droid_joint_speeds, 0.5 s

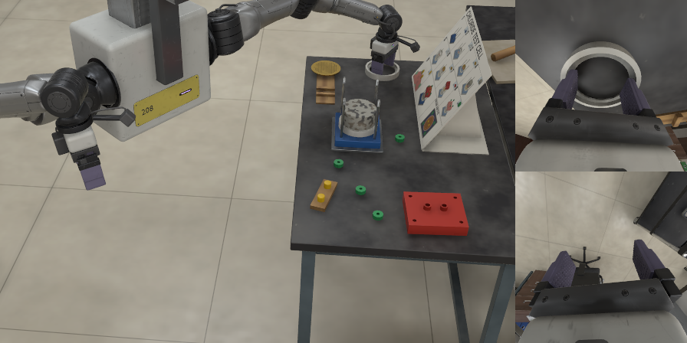R joints 5 108 22 127 -61 92 -26, 334 -382 1180, 13 6 -99, 92 -37 10, 94. L joints 104 104 -131 48 -73 67 -48, 115 877 825, 0 0 -100, 18 -98 0, 69. Torso joints 293. Base. Camera 1418 -962 2088, -57 55 -61, 69 72 0

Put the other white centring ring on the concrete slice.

[0.00, 0.00, 0.00, 0.00, 0.00, 0.00, 0.00, 0.00, -0.08, 0.03, 0.16, 0.05, -0.07, 0.06, 0.03, 0.17, 0.000, 0.000, 0.000, 0.000]
